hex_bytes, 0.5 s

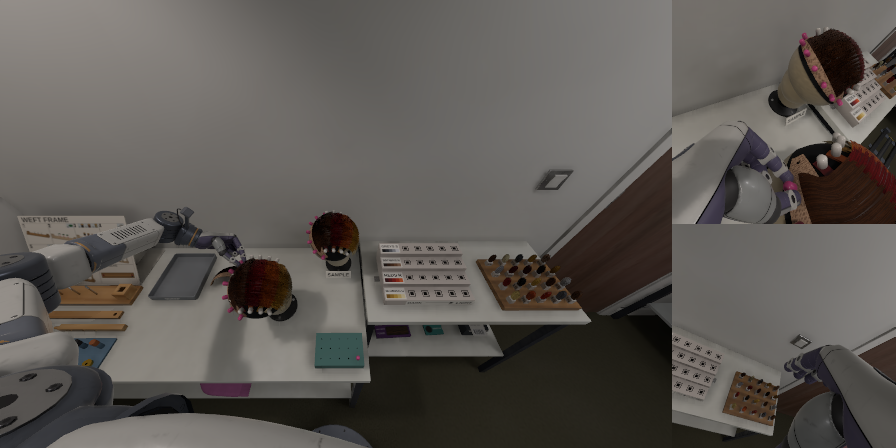R 509 81 214, 0 100 0, 23 0 97, 96, tips 15 -12 123, 21 106 124, 4 106 125, -13 107 122, -28 104 102. L -303 576 428, 63 53 -56, -46 -33 -83, 1, tips 15 -35 125, 16 -58 126, 6 -44 74, -10 -40 66, -21 -39 59. Base. Head 13 44. Camera 856, 0 70 72, 100 0 0

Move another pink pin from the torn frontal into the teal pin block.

80080080080080080000080080080080080080080080080080080080080080080080180078D80980C7F1FFF80976B7B78138837B38007FF7D18018017D280A7F27CD800800800800800
